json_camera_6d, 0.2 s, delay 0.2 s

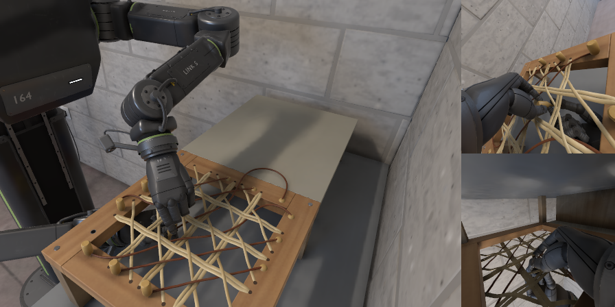R -108 143 482, 54 -18 -82, 83 -1 55, 0, tips 13 31 105, 13 48 106, 5 38 53, -9 36 47, -18 35 43. L -99 118 466, 10 86 50, -36 -44 82, 2, tips 13 -29 105, 13 -50 105, 5 -38 53, -8 -36 47, -18 -35 43. Base. Camera 1261, 3 -83 -56
{"right": {"position": [-0.108, 0.143, 0.482], "rotation": [0.106, 0.984, -0.145, 0.832, -0.008, 0.554], "gripper": 0.000, "thumb": [0.013, 0.031, 0.105], "index": [0.013, 0.048, 0.106], "middle": [0.005, 0.038, 0.053], "ring": [-0.009, 0.036, 0.047], "little": [-0.018, 0.035, 0.043]}, "left": {"position": [-0.099, 0.118, 0.466], "rotation": [-0.927, 0.261, -0.269, -0.362, -0.442, 0.820], "gripper": 0.002, "thumb": [0.013, -0.029, 0.105], "index": [0.013, -0.050, 0.105], "middle": [0.005, -0.038, 0.053], "ring": [-0.008, -0.036, 0.047], "little": [-0.018, -0.035, 0.043]}, "base": [0.000, 0.000, 0.000]}

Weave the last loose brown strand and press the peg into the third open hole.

{"right": {"position": [-0.108, 0.143, 0.482], "rotation": [0.106, 0.984, -0.145, 0.832, -0.008, 0.554], "gripper": 0.006, "thumb": [0.013, 0.026, 0.105], "index": [0.012, 0.052, 0.106], "middle": [0.005, 0.037, 0.054], "ring": [-0.009, 0.035, 0.048], "little": [-0.018, 0.035, 0.044]}, "left": {"position": [-0.099, 0.118, 0.466], "rotation": [-0.927, 0.261, -0.269, -0.362, -0.443, 0.820], "gripper": 0.000, "thumb": [0.013, -0.040, 0.101], "index": [0.015, -0.041, 0.102], "middle": [0.005, -0.038, 0.053], "ring": [-0.008, -0.036, 0.047], "little": [-0.017, -0.034, 0.043]}, "base": [0.000, 0.000, 0.000]}
